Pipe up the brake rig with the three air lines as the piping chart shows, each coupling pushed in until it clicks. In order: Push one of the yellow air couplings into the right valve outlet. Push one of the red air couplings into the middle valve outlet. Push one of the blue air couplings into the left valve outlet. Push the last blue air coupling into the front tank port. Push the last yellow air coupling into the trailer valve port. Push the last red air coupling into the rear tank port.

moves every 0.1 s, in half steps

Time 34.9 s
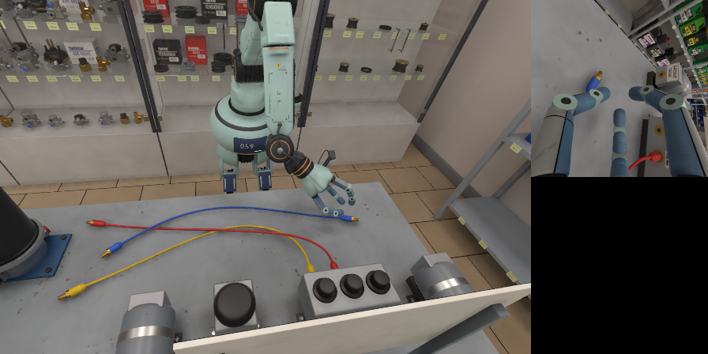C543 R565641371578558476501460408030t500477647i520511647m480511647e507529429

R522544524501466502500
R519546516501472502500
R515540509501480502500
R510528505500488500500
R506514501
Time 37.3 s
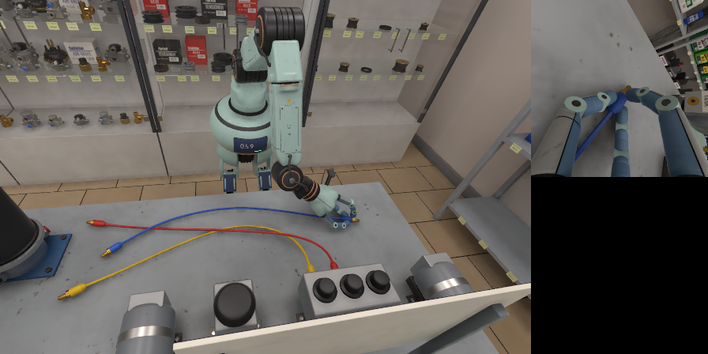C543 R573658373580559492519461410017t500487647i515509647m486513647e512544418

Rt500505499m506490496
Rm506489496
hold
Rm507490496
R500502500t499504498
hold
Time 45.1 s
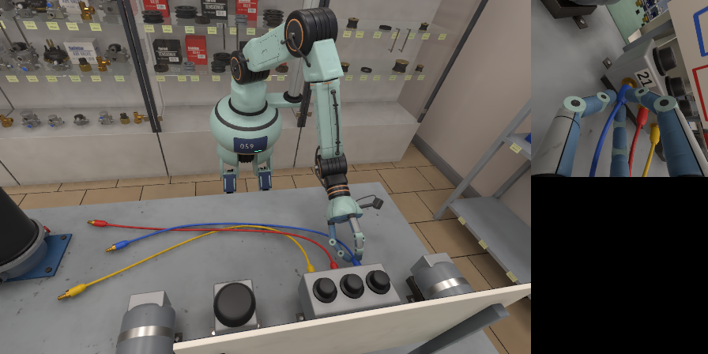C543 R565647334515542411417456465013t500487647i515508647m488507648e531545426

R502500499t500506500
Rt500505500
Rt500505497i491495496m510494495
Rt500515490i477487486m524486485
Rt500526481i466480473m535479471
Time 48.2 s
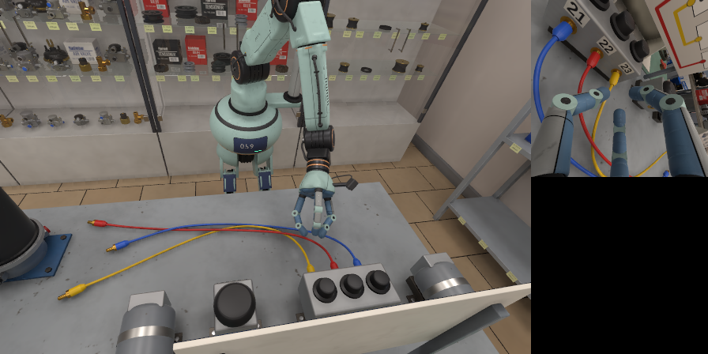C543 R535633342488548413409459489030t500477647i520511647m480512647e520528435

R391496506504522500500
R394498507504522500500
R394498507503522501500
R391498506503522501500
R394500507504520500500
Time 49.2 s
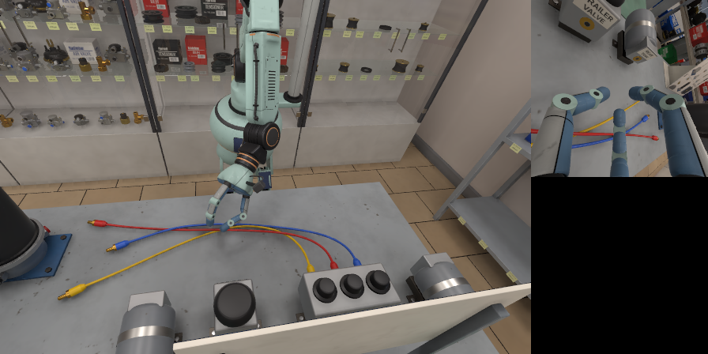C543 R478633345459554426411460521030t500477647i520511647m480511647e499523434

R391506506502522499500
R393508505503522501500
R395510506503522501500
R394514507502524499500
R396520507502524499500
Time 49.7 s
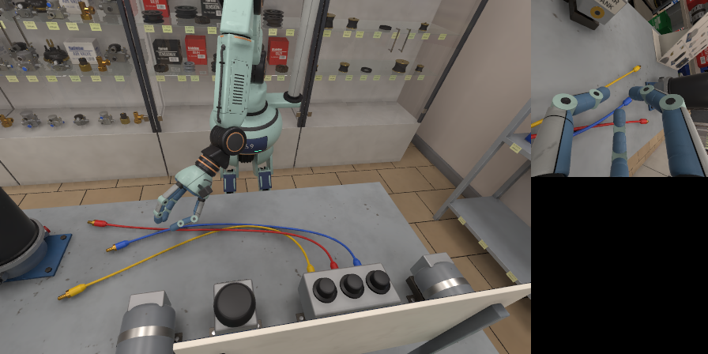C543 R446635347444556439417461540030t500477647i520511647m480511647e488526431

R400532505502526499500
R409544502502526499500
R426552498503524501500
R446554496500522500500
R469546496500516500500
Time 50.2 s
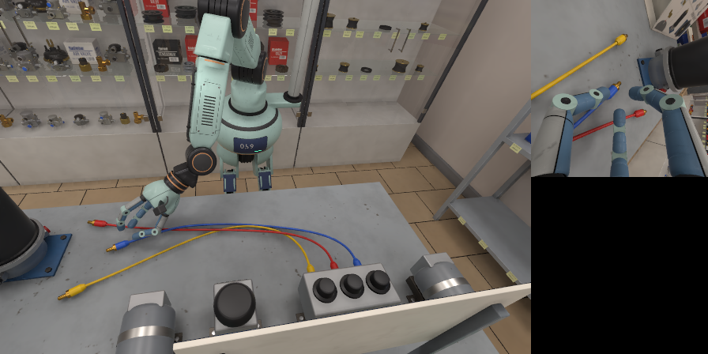C543 R423647348432557454428461557030t500477647i520511647m480511647e479538421

R486532497500510500500
R496516498
R500504500500502500500
hold
hold
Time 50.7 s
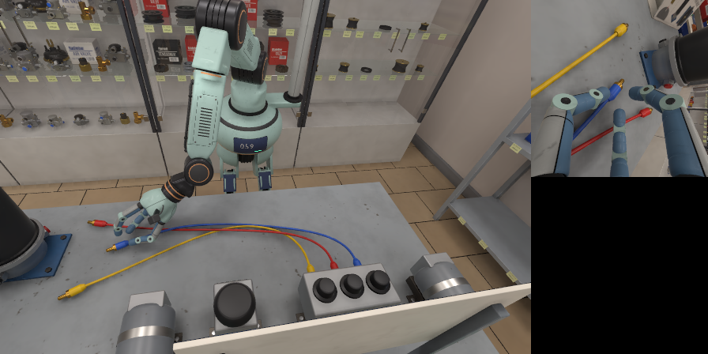C543 R421651347430557457431461560030t500477647i520511647m480511647e478542419

R495504496
R489508493
R484516489
R480520487
R484520489501498502500
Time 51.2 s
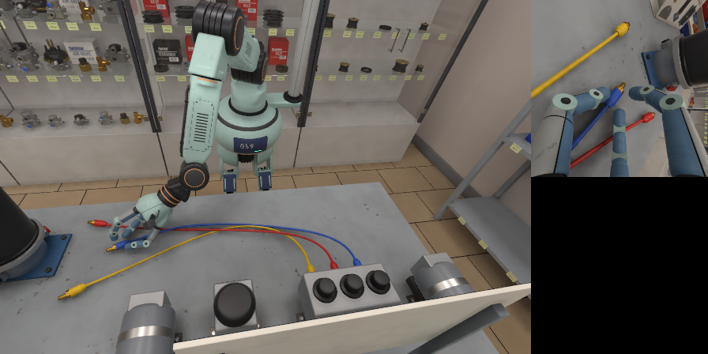C543 R418654345430557457431461560030t500477647i520511647m480511647e476546417

R489518493
R493514497500500500500
R497510499
hold
hold
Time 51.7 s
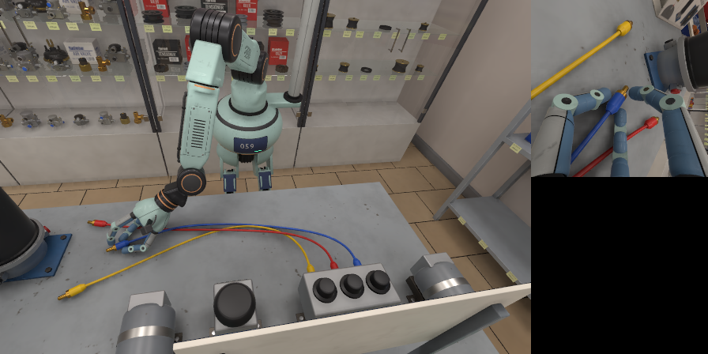C543 R416657344430557457431460560028t500479646i520511647m482512646e475548415

Rt500508501i495497500m508494501
Rt500516498m511492497
hold
Rt500508499m505493497
R500502500t500505499m505490496
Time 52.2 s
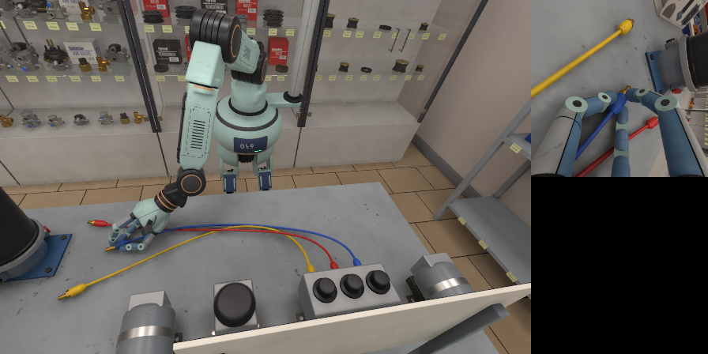C543 R416658344430557457431460560017t500488647i515509647m486513648e475549415

hold
Rt500504499m506489496
hold
Rt499503499
Rm507490495
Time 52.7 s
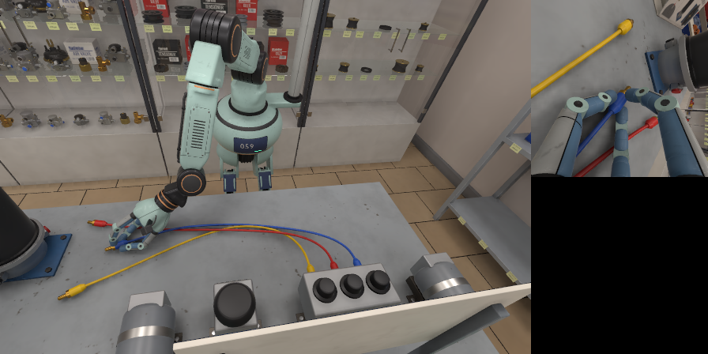C543 R416657344430557457431460560017t500487648i515509647m486512648e475549415

hold
hold
Rt500523486m513488494
Rt500524485m515487491
hold
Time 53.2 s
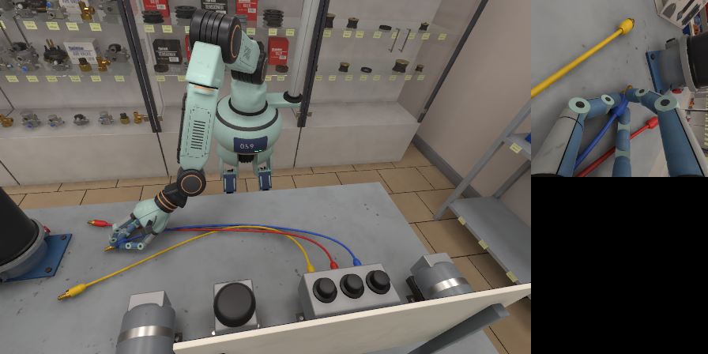C543 R416658344430557457431460560014t500494644i515509647m486518648e475549415

Rt500516490m515481489
Rt500512492m516478488
Rm517478488
Rt500510494
hold
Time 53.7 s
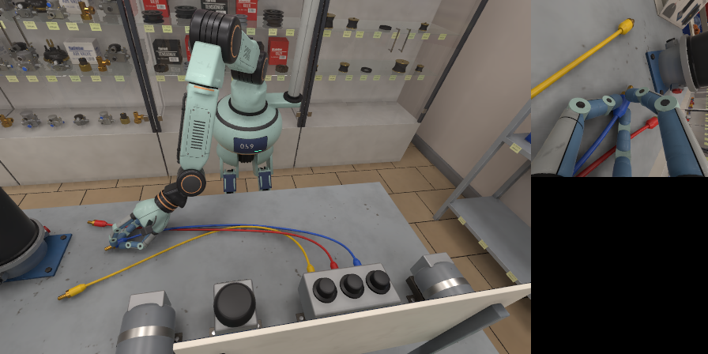C543 R416658344430557457431460560014t500495644i515509647m485518649e475549415

hold
R503484501500496500500
R510468501500492500500
R530450503498486501500
R554440504498482501500
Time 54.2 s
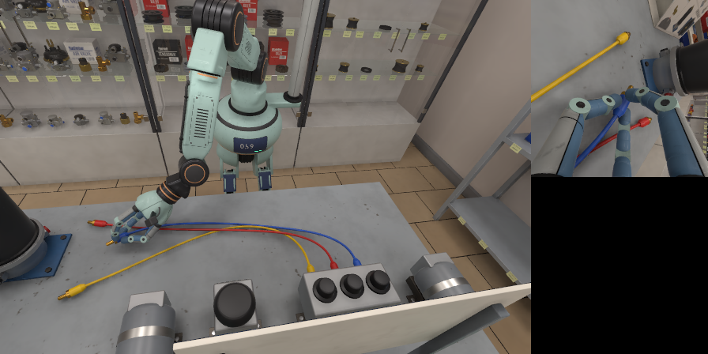C543 R421650344433557451426460555014t500495644i515509647m485518649e477543419

R578442504498480501500
R592450504500480500500
R602462505500482500500
R604472504500484500500
R605478503500486500500
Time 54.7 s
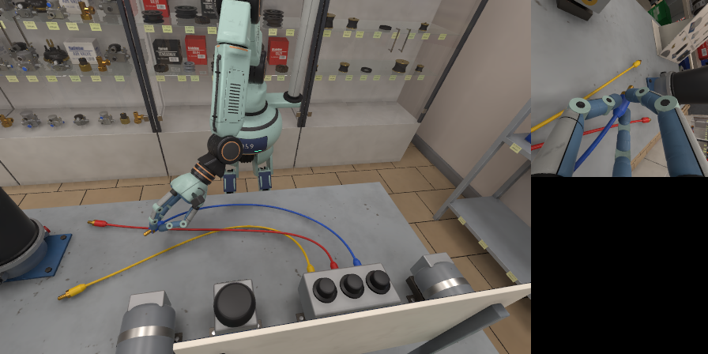C543 R444639346442556441419460543014t500495644i515509647m485518649e488530427

R605484506500486500500
R607488507500486500500
R609490506500486500500
R608492504500486500500
R606494505500486500500
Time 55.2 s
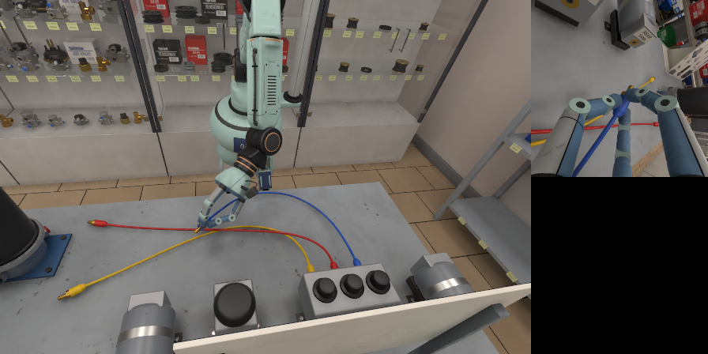C543 R477635347451556433414460531014t500495644i515509647m485518649e501525432

R606496505500486500500
R609496506500486500500
R609498506502486499500
R609498506502488499500
R606500505500488500500
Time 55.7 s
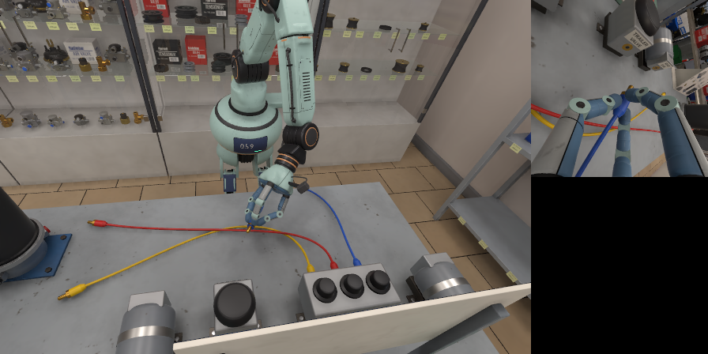C543 R504635349458556428411460520014t500495644i515509647m485518649e513525435

R606500505500486500500
R606500505500486500500
R606500505500486500500
R606502505502486499500
R607500507502486499500
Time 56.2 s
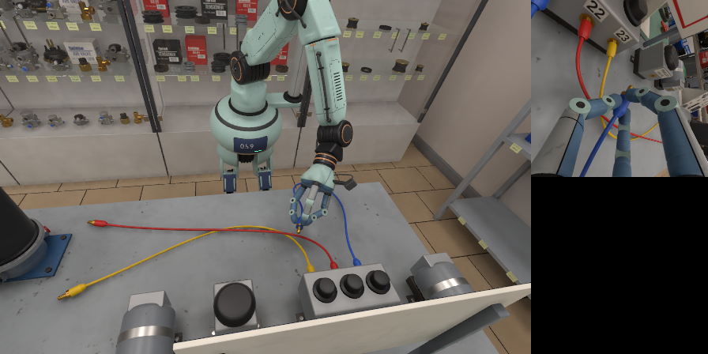C543 R537635351469556423409459507014t500495644i515509647m485518649e526528438

R606500505500486500500
R606502505500486500500
R606502505502486499500
R606502505502486499500
R606504505499486498500
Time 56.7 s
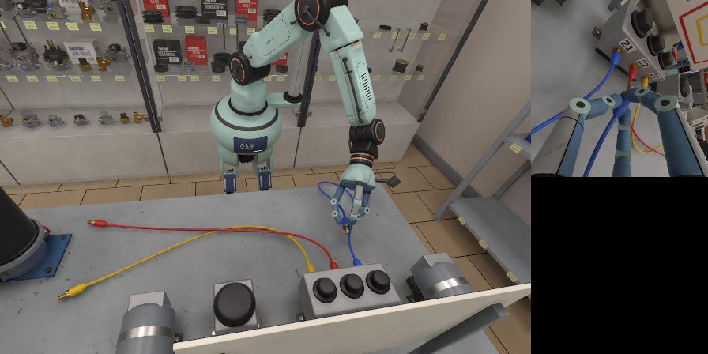C543 R567635352479557420409459496014t500495644i515509647m485518649e537533440

R607504507500486500500
R607506507502484499500
R608508504502482499500
R602514498502482499500
R600522490502480499500
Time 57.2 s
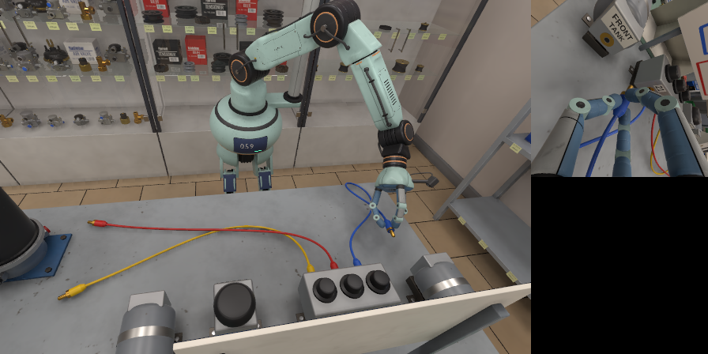C543 R596638353491558419410460481014t500495644i515509647m485518649e549542442

R582530477502480499500
R560536468502480499500
R534532467502484499500
R512522474
R501510486499496498500
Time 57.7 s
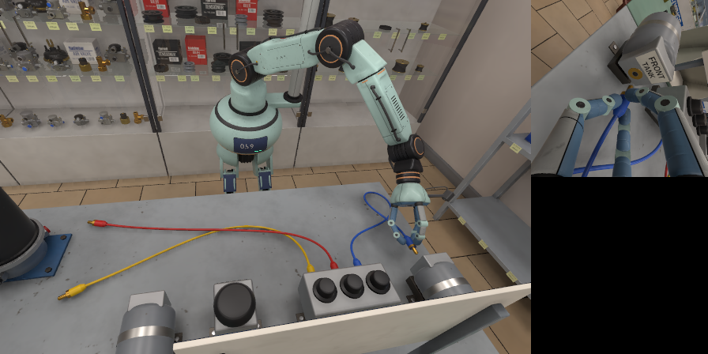C543 R608646346501559419413460470014t500495644i515509647m485518649e555554438

R500504496
hold
hold
R502500492503500501500
R506498482
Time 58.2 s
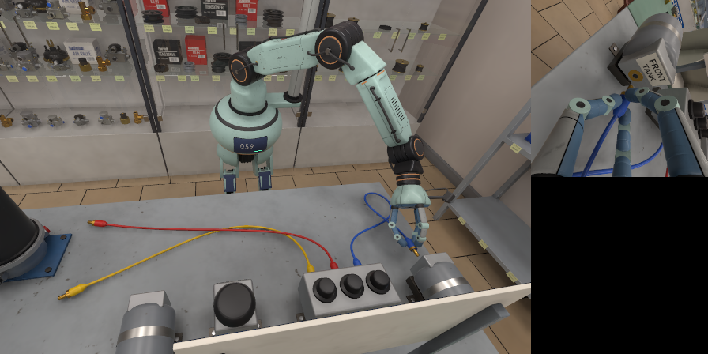C543 R609646345502559420414460469014t500495644i515508647m485518649e554554438

R505500478503500501500
R505500478
R504500479502498499500
R503500482
R501498483500500500500
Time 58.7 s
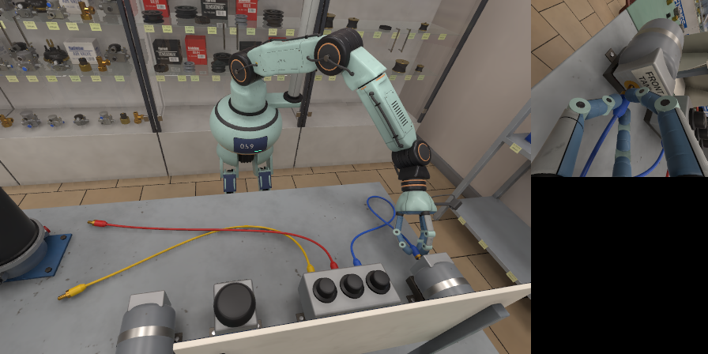C543 R610646339502560420414461468014t500495644i515509647m485518649e554558435

R504498483
R506500482
R504500479
hold
R501498490
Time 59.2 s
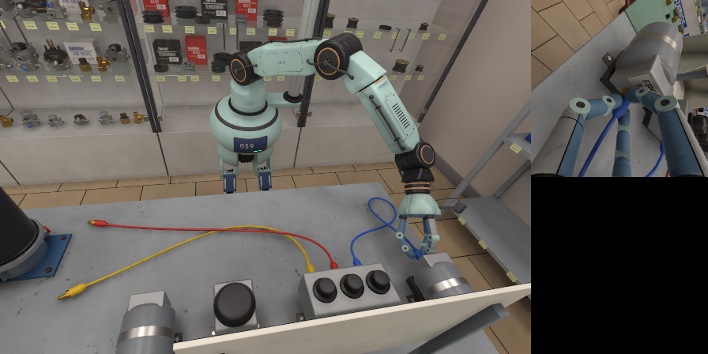C543 R611645337502561420414461468014t500495643i515508647m484517649e554561434

hold
hold
R500500496t500508496m514485492
R498498501497500499500t500503499m505494498
R494502506487492498500t500499500i501501500m499500500
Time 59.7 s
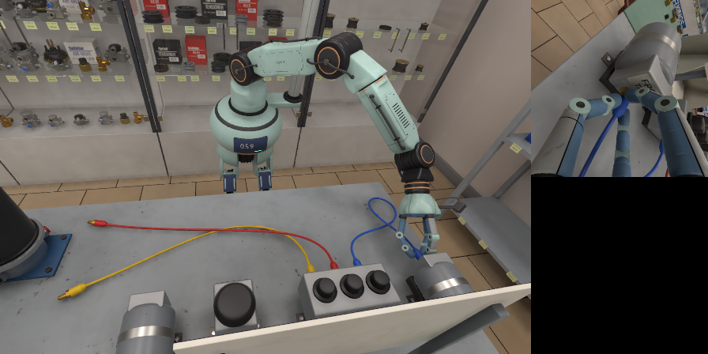C543 R611645337502560420414461468015t500495644i515508647m484517649e554560434

R487506513477484498500t500497500i503502500m497501500
R482510520472480496500t500495499i505503500m496502499
R482512525474482495500t500487501i504502500m494499499
R490508518483488496500t500486501i502501500m499495499
Rm501494499
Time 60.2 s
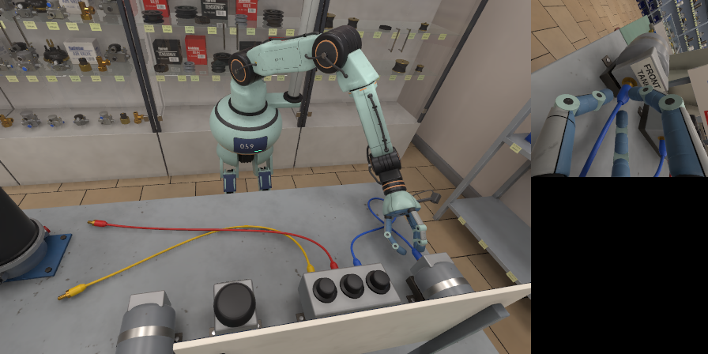C543 R607647341516542411417456464030t500479646i519511647m479516648e552556434

Rt500496501m502495499
Rm502497499
Rt500504500i495497499m506495499
Rt500504500m505496499
R499500498t500504501i495497500m505496500
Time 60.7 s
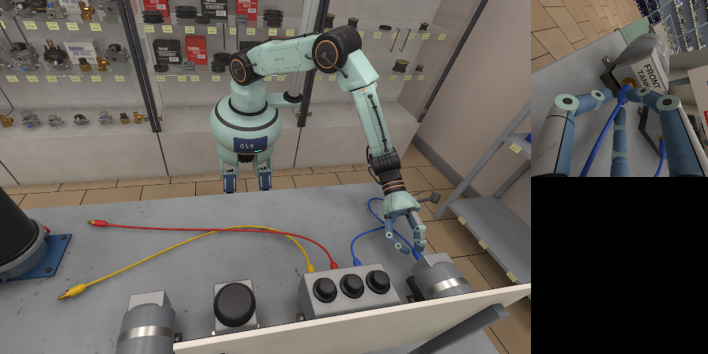C543 R607647341516542411417456465023t500480646i516509646m484510647e552556434

Rt500504500i496498500m504497500
Rt500505500i500501500m504497500
Rt500505500i501501500m505497500
Rt500505500m505497500
Rt500505500m501500500
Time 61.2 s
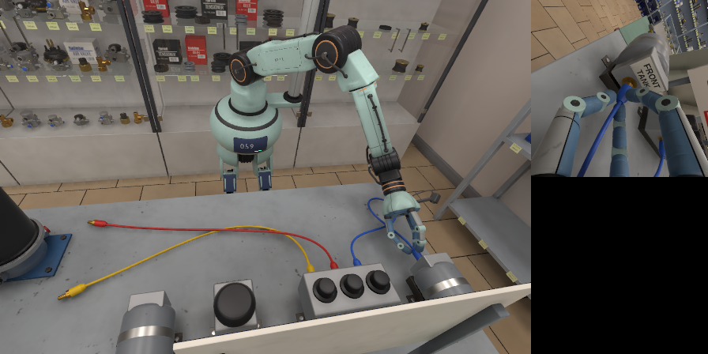C543 R607647341516542411417456465013t500487647i516509647m489506647e552556434

Rt500505500
Rt500505500
R502500499t500504498i493496497m509495496
Rt500511493i484491491m519489489
Rt500516489i477486485m526484482
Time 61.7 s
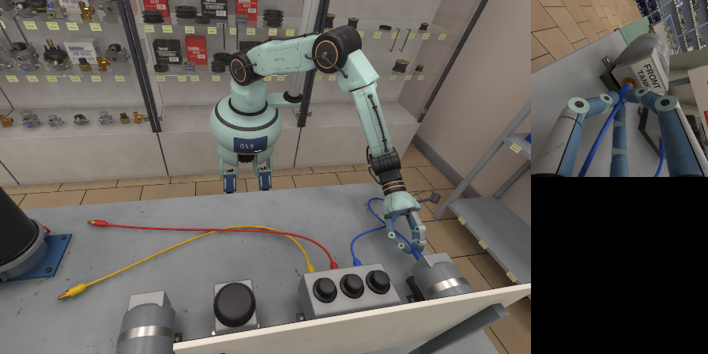C543 R607647341516542411417456465008t500491646i514508646m490506647e552556434

Rt500520487i473485482m528484479
R501500497t500521487i473485481m528484478
R501500494
R503502489i473485480m529484477
R503502482t500524484i470483477m532482473
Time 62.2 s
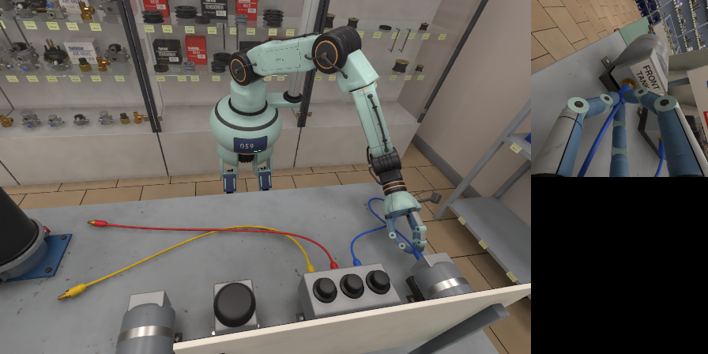C543 R607647341516542411417456465007t500491646i514507646m490505646e552557434

R501502476t500526481i467481473m535481469
R504502472t500527480i466481471m536480467
R504502469
R504502476t500527481i466481472
hold
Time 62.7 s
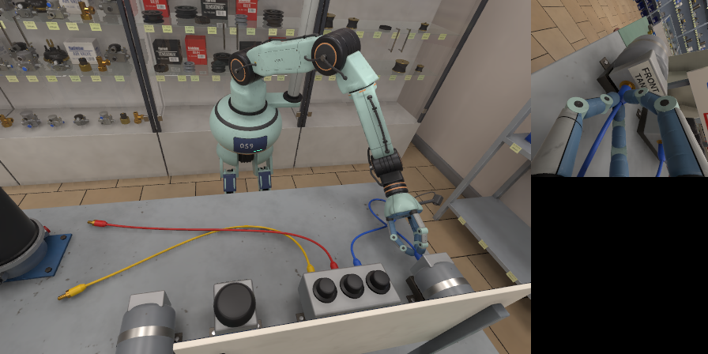C543 R608647339516542411417456465007t500491645i513507645m490504646e552558434

hold
R501502490t500524484i469482476m533482472
R499502503t500510493i482490489m518491487
R500502507t500492500i500500499m498502498
R497500511t500486501i506504501m490507500
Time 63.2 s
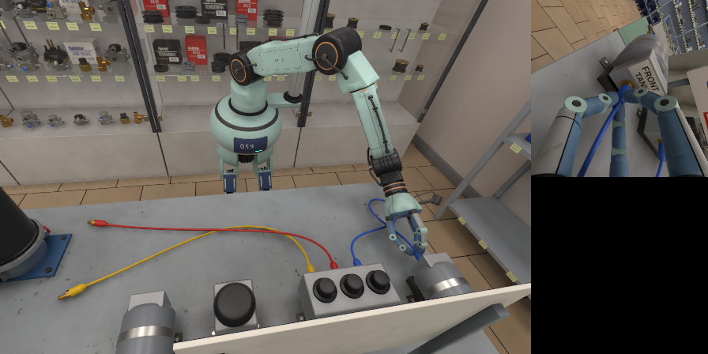C543 R607647339516542411417456465009t500490645i514507646m490505646e552557434

R493486519503504501500t500485501i507505501m489508500
R486470523503510501500t500490502i507505502m490507502
R463456523504516500500t500497501i503502501m496503501
R434452522504520500500
R412456517504522500500t500501500m501499500
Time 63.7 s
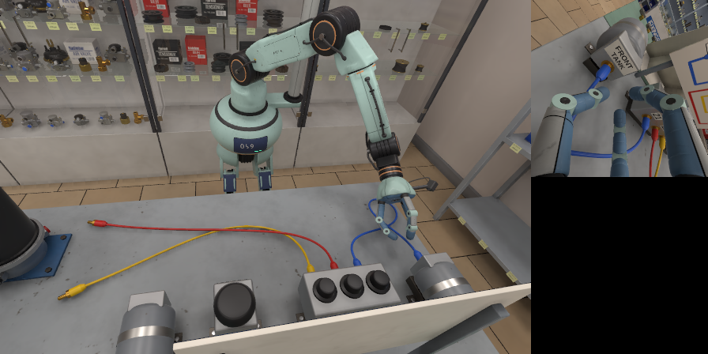C543 R596637346505544411413458474031t500476647i520512647m480512646e549546438

R401472507504520500500
R397484497504518500500
R395488494504518500500
R393492491504518500500
R394494488503516501500
